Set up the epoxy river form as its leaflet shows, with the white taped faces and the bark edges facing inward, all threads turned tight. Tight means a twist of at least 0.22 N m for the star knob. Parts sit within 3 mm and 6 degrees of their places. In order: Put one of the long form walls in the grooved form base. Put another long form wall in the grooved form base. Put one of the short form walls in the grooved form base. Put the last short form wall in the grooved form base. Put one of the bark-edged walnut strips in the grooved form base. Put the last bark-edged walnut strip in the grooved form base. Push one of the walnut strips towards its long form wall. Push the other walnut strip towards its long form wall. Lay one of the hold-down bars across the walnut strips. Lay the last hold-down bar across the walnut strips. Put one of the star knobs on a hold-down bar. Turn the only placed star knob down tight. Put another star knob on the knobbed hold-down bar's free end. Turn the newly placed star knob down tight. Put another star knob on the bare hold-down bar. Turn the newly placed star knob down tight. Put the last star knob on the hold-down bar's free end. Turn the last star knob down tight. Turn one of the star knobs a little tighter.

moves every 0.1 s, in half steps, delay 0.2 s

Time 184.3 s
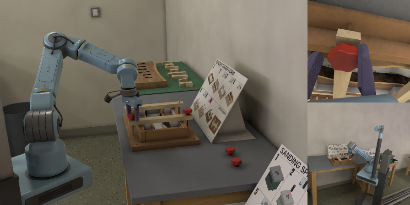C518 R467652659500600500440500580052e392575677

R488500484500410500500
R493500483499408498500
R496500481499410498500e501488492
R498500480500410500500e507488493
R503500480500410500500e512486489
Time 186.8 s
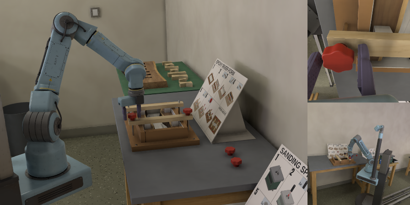C518 R475652659501600500580499560052e410552652

R488498494500464500500e497490482
R493500497e500496493
hold
hold
R499500498500500500460
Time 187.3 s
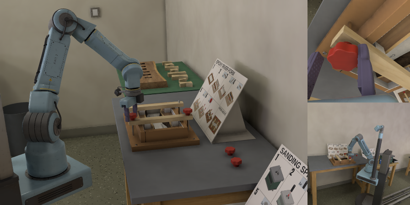C518 R472652659501600500547500588052e410549649

R499500498500500500460
R500500500500500500460
R500500500500500500462
hold
hold
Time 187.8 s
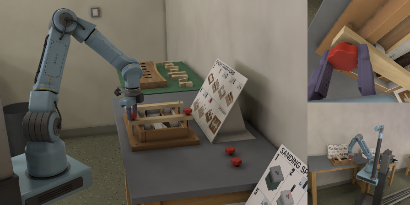C518 R472652659501600500547500588033e410549649

hold
R504500495500532500500
R509500491500578500500
R510502486500606500500
R508502484500614500500e490522534
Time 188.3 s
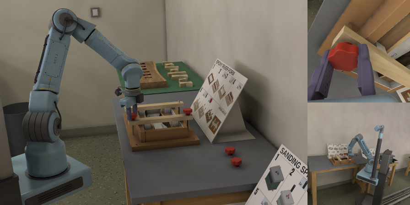C518 R473652658501600500562500579032e409550651

R505502482500612500500e489524532
R500502483500610500500e489522530
R497502482500608500500e490520527
R496502483500608500500e488518525
R491502484500610500500e486518525
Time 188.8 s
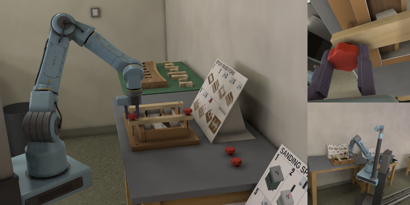C518 R474652655501600500599499485032e406556659

R491502487500606500500e484520526
R488502489500604500500e480528531
R487502492500602500500e480528531
R487502495500600500500e483520524
R486502498500600500500e484518519
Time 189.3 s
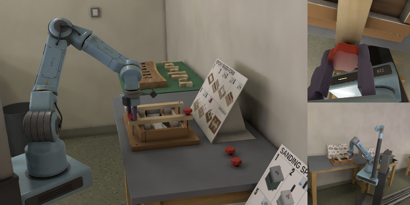C518 R472652651501600499540499408032e401562666

R487502499500600500500e483518517
R487502502500600500500e483518517
R489502505500596500500e483516517
R490502507500596500500e484516516
R491502509500596500500e486516515
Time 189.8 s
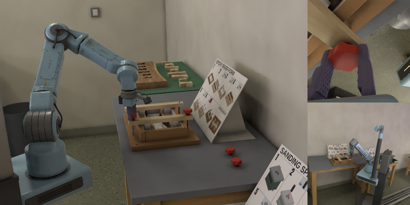C518 R468652652501600499449499414032e396567671

R494502509500598500500e486516515
R497502510500596500500e490516514
R498502511500594500500e492516513
R500502510500594500500e494514512
R502502510500594500500e498514511
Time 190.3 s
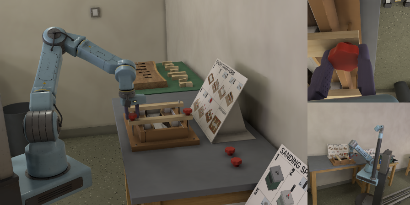C518 R466652655500600499401500487032e393571674

R504502509500594500500e500514510
R509502509500594500500e502512510
R510502508500598500500e506512508
R508502504500576500500e505510507
R504502499500534500500
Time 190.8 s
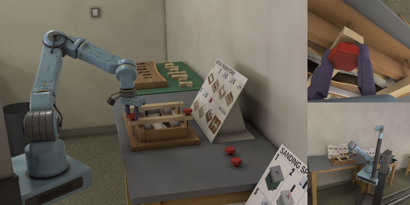C518 R468652658500600500428500569032e393574677

hold
hold
R500502497500500500519
hold
hold
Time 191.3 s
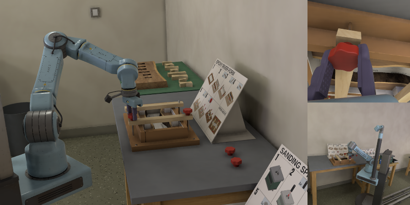C518 R468652659500600500447500585032e394575677

hold
hold
hold
R499502498498496501500
R494502502498484501500
R486500505500466500500
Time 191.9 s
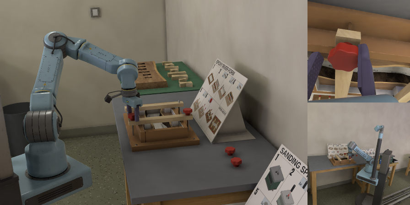C518 R468652659500600500447500585052e393575677

R483500500500438500500e487478485
R486500490500416500500e493476483
R490500482500408500500
R493500483500408500500
R495500482500410500500
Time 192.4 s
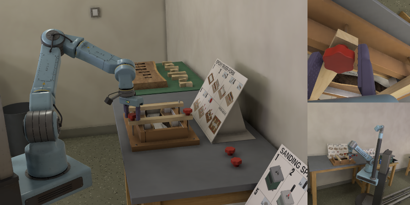C518 R465652658500600499411500547052e391570674

R501500480500410500500e506486488
R503500480500410500500e509488489
R506500481500410500500e512484486
R509500481502406499500e516482484
R513500484500406500500
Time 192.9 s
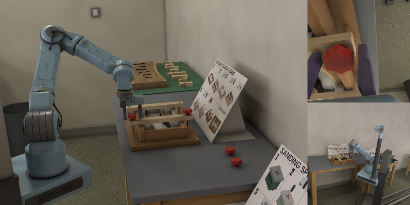C518 R465652653500600499407500463052e394566670

R515500487500406500500
R518500490500404500500
R519498492500402500500e526482482
R522500497500398500500e526484482
R523500501500398500500e528484480
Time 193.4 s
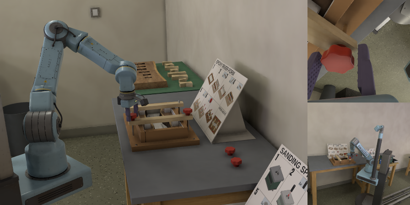C518 R469652649501600499472499404052e400561665

R522500504500396500500e525486480
R520500508500394500500e524484478
R519500513500392500500e523484477
R515498518500388500500e520484476
R512498521500384500500e518486477
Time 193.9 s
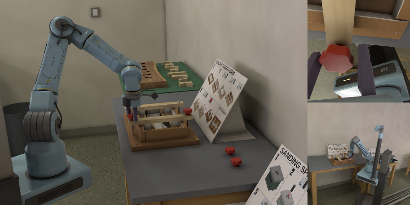C518 R474652650501600499565498424052e407556659

R507500524500384500500
R501500526501384502500
R496500525500382500500
R492500523500384500500
R488500521500386500500
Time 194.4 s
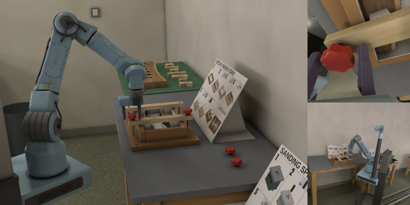C518 R476652656501600500597499525052e411552652

R486500508500410500500e499486478
R482500495500440500500
R487500495500470500500
hold
R499500498
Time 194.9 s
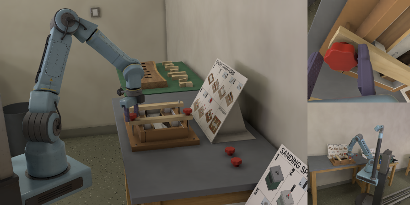C518 R473653659500600500548500588052e411548646

hold
R499500498500500500460
R499500498500500500460
R499500498498502501460
R499500498498502501460
R499500498500502500490
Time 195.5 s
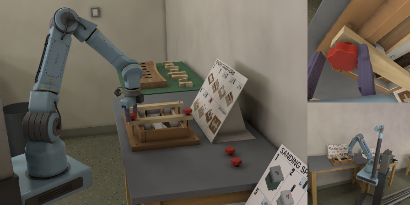C518 R473653659501600500546500589038e411548646

R500500500500502500490
R500500500500504500490
R504500495500540500500
R508500490500586500500
R507500485500610500500
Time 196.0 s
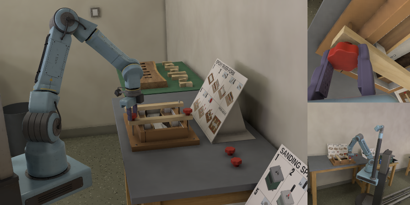C518 R473653659500600500551500586032e411549647

R506500484500618500500
R503500483500616500500e484520533
R500500483500614500500e484520533
R496500483500614500500e484518529
R494500485500610500500e482518527
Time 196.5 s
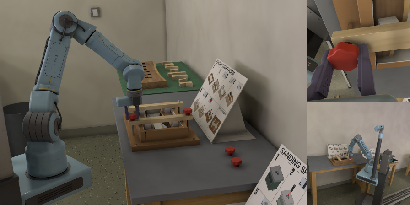C518 R474652655501600500600499500032e408553655

R491500487500610500500e480524534
R489500488500606500500e478526535
R489500491500604500500e479522529
R488500494500602500500e480520524
R488500496500602500500
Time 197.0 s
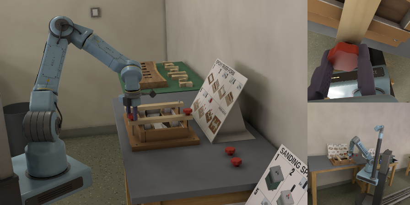C518 R472652652501600499551499414032e403559664

R487500499500598500500
R488500501500598500500
R488500504500598500500
R489500505500598500500e481520521
R492500506500596500500e483522522
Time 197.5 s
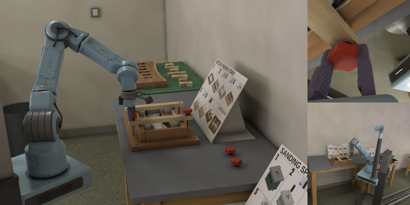C518 R469652652501600499459500409032e397564668

R493500507500596500500e487518516
R494500509500594500500e489516515
R496500508500584500500e492514513
R497500507500574500500e494512509
R499500506500570500500
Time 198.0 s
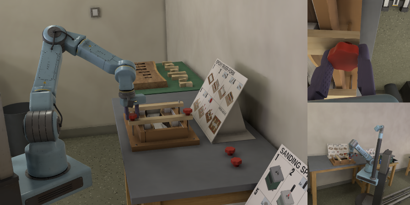C518 R466653654501600499403500475032e394569673

R501500504500570500500
R501500504500570500500
R503500505500570500500
R503500505500570500500e501514512
R505500504500568500500
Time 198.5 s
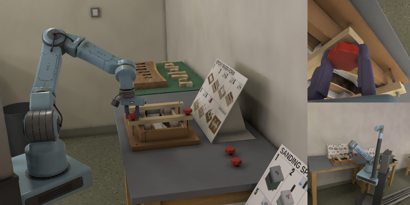C518 R467653657501600499408501540032e393571675

R503500500500546500500
hold
hold
R498500497500502500519
hold
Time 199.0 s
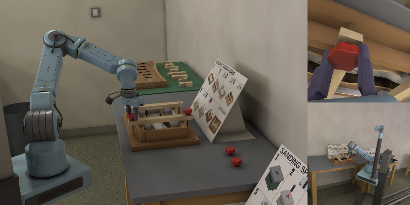C518 R468653658501600499431501572032e393573676

hold
hold
R500500497500498500500
R493500500500486500500
R485500503498470501500
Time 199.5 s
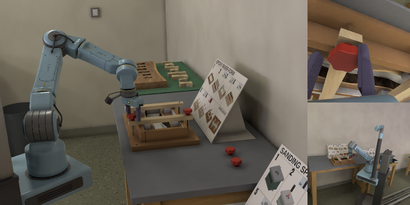C518 R467653658501600500431501573052e393573676

R484500499500446500500
R489500491500424500500e493492493
R493498483500414500500e497492492
R495500482500410500500e500488490
R499500481500410500500
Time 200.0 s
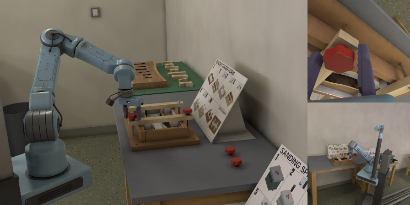C518 R464652657500600499406501533052e391571674

R502500482500410500500
R506500481500410500500
R509500481500408500500e516486488
R513500484500406500500e518488490
R514500485500406500500e520486486
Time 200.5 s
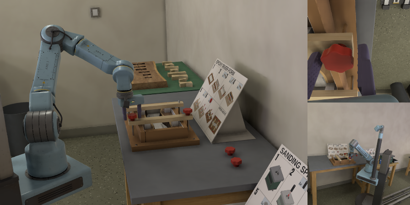C518 R465652652500600499414500450052e394566670

R516500491500418500500
R513500505500440500500
R510500510500464500500
R506500505500486500500
hold
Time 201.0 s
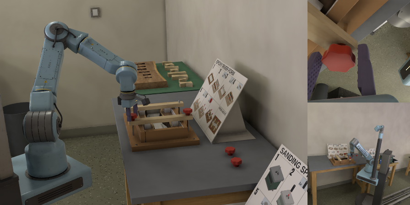C518 R469653650501600499469499405052e398563668

hold
hold
R500500500500500500460
R500500500500500500460
R500500500500500500460
R500500500500500500460
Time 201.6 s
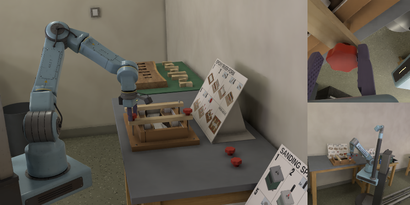C518 R469653651501600499472499404047e399563668

R499500498500500500466
hold
R497500500500512500500
R496498501500534500500
R492498503500552500500
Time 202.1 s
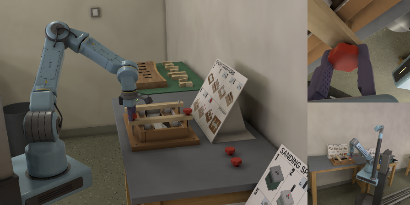C518 R469653651501600499471499404032e398564668

R493498505500558500500
R495498503500544500500
R498498501500522500500
hold
hold
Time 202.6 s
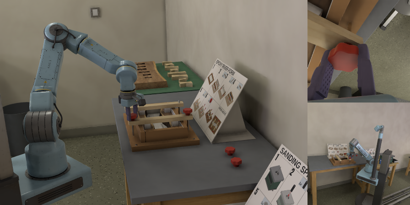C518 R468653652501600499437499423032e397565669

R500498500
hold
R498498501500514500500e496506508
R496498505500540500500
R495498506500558500500
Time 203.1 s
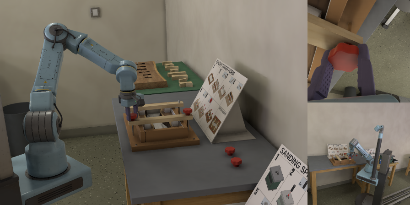C518 R468653652501600499433500426032e396566670

R496498508500562500500
R496498508500564500500
R497498510500564500500
R497498507500550500500e492514510
R500498503500526500500
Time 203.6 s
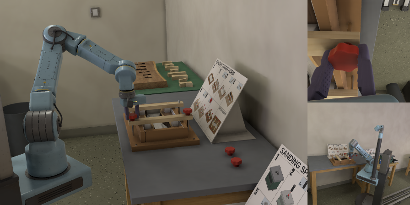C518 R466653654500600499404500472032e394568672

hold
hold
hold
hold
R501498504500532500500
R500498507500554500500
